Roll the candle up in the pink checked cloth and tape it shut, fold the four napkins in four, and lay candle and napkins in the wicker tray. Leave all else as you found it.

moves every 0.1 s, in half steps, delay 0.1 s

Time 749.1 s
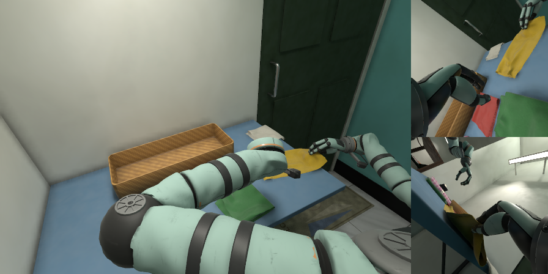C534 R592637416418557510442419488000t513535605i517544606m503542605e647635346 L526611372490596524490523403023t512478605i518443605m504443605e471564293

R490478496503500489500e514498506 L481476480496508501500
R490478496503500489500e513498507 L479476481496508501500
R490480496503500489500e513496510 L479478481496508499500
R487478496503500486500e514494512 L478478480496510499500
R486478494503500486500e514494514 L476478478494510500500
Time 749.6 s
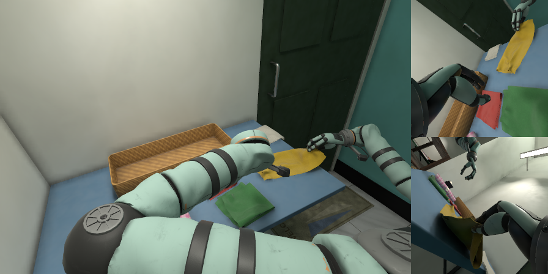C534 R589633415426566512433427485000t513535605i517544606m503542605e651635347 L520605367493597521482520404023t512478605i518443605m504443605e469556283

R487478496503500486500e514492517 L478478480496510501500
R485478496503500486500e512490519 L478478480496510501500
R483480494504500485500 L479480478494510500500
R483482494504500485500 L481482480496510499500
R483482494503500483500 L479482481497510500500
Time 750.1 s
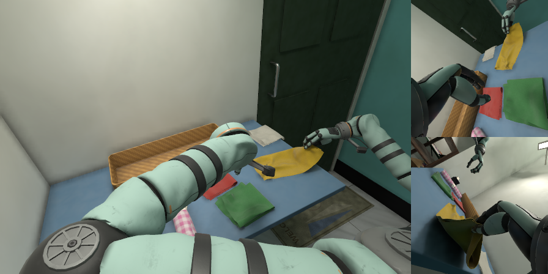C534 R585628414437576515423439483000t513535605i517544606m503542605e655633351 L513600362494598518472516405023t512478605i518443605m504443605e469549272

R483482494503500483500 L480482483496510501500
R482482495503500483500 L483484483496510501500
R480482494505500482500 L483484483496512501500
R479484493506500480500 L482484481494512500500
R477482494505500479500 L483486483494510500500
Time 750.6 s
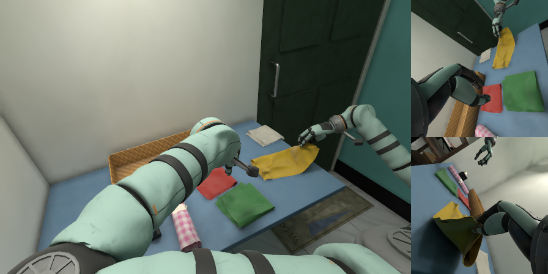C534 R580624413451585518413454481000t513535605i517544606m503542605e654630356 L508596357495599515462512408023t512478605i518443605m504443605e470545264

R476482493505500479500 L482486484496510501500
R475484491505498479500 L485486484496510501500
R473486492505498479500 L485486484496510501500
R475488494505500479500e474480528 L486486486497510500500
R473490492505500479500e471480525 L489490486497510500500
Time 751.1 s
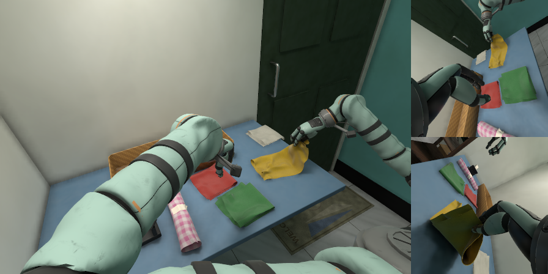C534 R573621412470593521406474479000t513535605i517544606m503542605e651624365 L503593353496599511453508412023t512478605i518443605m504443605e471542259

R472492491505500479500e471478525 L489492486499510501500
R473496492505500479500 L488492484499510501500
R473498492505500479500 L489490483497510503500
R472500491506500480500 L490490484499510501500
R472502491506500480500 L492492486499510501500
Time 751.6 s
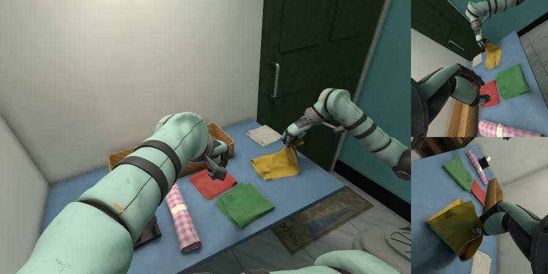C534 R565621410490596526402495479000t513535605i517544606m503542605e643618372 L499591349496599510445506417023t512478605i518443605m504443605e472541255

R472504491505500479500 L493494487499508501500
R472506491505500479500 L496494490499506501500
R472506491506500480500 L500496494500504500500
R472508491505500482500
R472512491503500480500 L501498499
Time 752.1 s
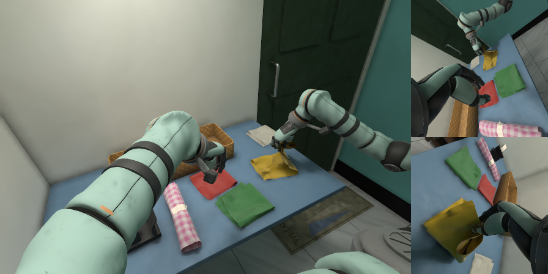C534 R557623408509595530404516479000t513535605i517544606m503542605e634612375 L497591346496599510440506420023t512478605i518443605m504443605e473541253

R472516491505500482500 L501496499
R473520492505500482500
R473520492505500482500
R476520493505500482500e467470507
R478522491505500482500e470462512
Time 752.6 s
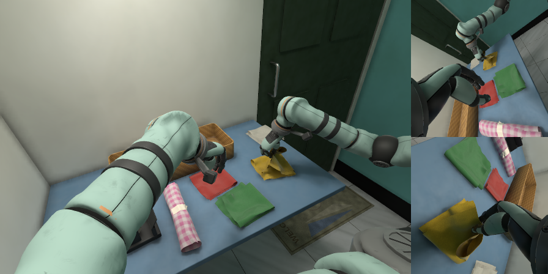C534 R549629406527590534409535480000t513535605i517544606m503543605e623606375 L497590346496599510440506420023t512478605i518443605m504443605e473541253

R479522493503500483500e467462509
R480524494500500483500
R485524496502500484500
R486522494504500487500
R490518496503500492500
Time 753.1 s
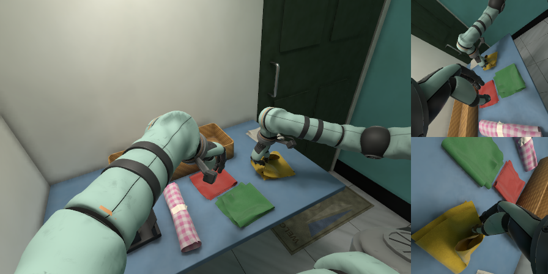C534 R544637405542583536416551481000t513535605i517544606m503543605e614598376 L497591346496599510440506420023t512478605i518443605m504443605e473541253

R496512496502500493500
R500506497
hold
hold
hold
hold
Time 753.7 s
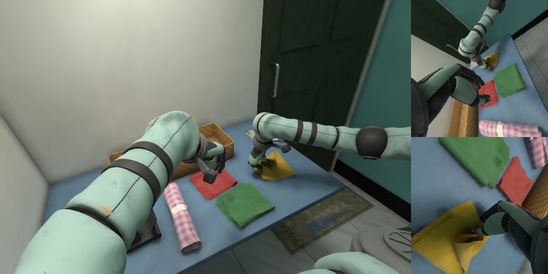C534 R542640405546581537418555482000t513535605i517544606m503543605e610597374 L497590346496599510440506420023t512478605i518443605m504443605e473541253

hold
R504496499 L504496499
hold
R504496499
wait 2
R501496499499500504500t502519491i499486494m500496497
R500496497498498510500t501503497i500500499m500507499
R500498497498498516500t500485499i501516500m500515500
R500498497495498518500t500478500i500520500m500518501
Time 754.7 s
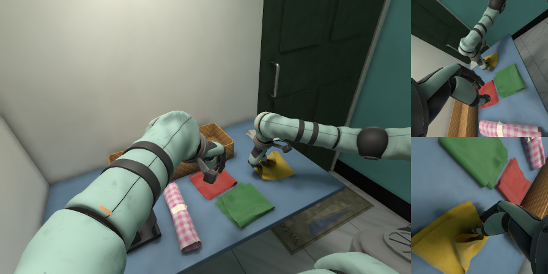C534 R542640405543583536416552481000t513535605i518544606m503543605e611598374 L497590346496599510440506420023t512478605i518443605m504443605e473541253

R497498497494496520500t500476500i500520499m500515501
R497498497494496523500t500486500m500511500
R497498497495496524500t500495500i500504500
R497498497494496523500i500501500e525512506
R499498499494498523500
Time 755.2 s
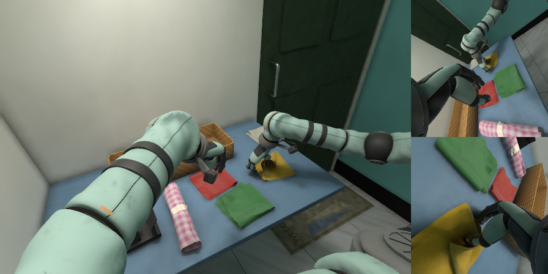C534 R540640404524591533409533476040t513512604i518566605m503564605e618603375 L497590346496599510440506420023t512478605i518443605m504443605e473541253

R496498499494496523500
R497500497494496520500
R497500497494498520500
R499498499496498515500
R500498500497498511500
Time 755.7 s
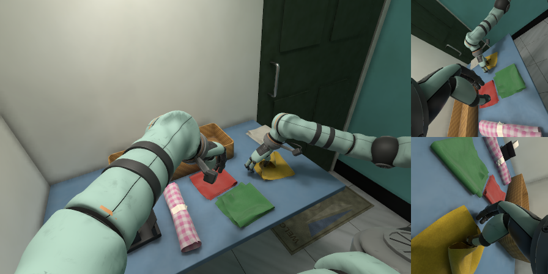C534 R538641403504596528405513472040t513513605i518566605m503566605e624608375 L497590346496599510440506420023t512478605i518443605m504443605e473541253

R501498499498498507500
hold
hold
R503496503
R500496508497500500500
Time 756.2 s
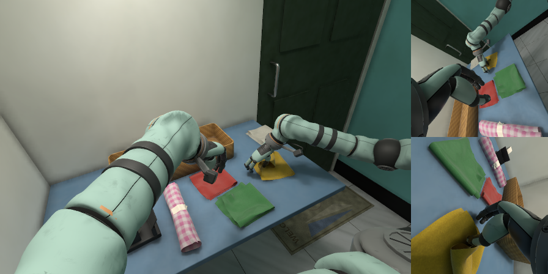C534 R537641403499596527405507471040t513513605i518566605m503566605e626609375 L497590346496599510440506420023t512478605i518443605m504443605e473541253

R500494514496500499500
R498492518496500499500
R497492520
R498492521
R498492521500502500500
